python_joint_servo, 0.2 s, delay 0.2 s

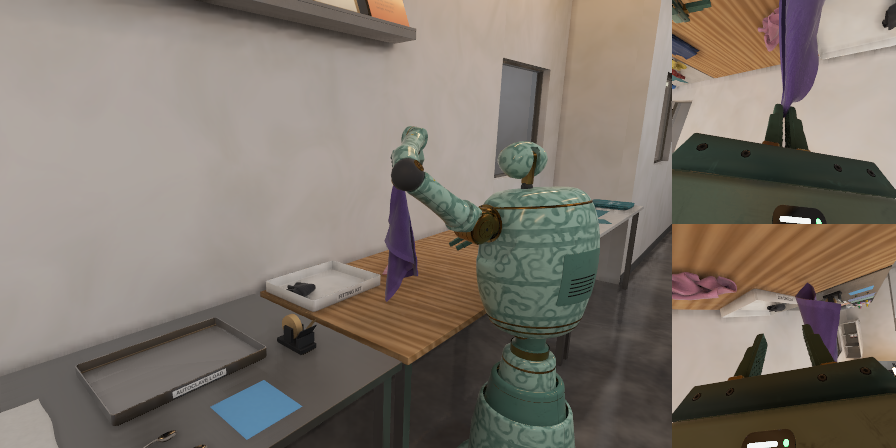R joints 25 19 -11 117 103 -95 -11, 461 -72 197, 23 88 -42, -97 25 0, 50. L joints 11 120 38 120 137 -70 46, 430 257 535, 70 -29 -65, 38 92 0, 5. Torso joints 323. Base. Camera -876 1250 706, 86 -46 -22, -48 -88 -1
right.servo_j([0.441, 0.335, -0.199, 2.037, 1.799, -1.664, -0.186])
right.gripper.move(0.050)
left.servo_j([0.190, 2.099, 0.670, 2.089, 2.391, -1.218, 0.809])
left.gripper.move(0.005)
torso.move(0.323)
base.move(0.000, 0.000, 0.000)

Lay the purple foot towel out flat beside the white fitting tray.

right.servo_j([0.439, 0.335, -0.199, 2.038, 1.799, -1.663, -0.186])
left.servo_j([0.190, 2.101, 0.671, 2.089, 2.391, -1.217, 0.810])
left.gripper.move(0.007)
base.move(-0.013, -0.011, 0.147)
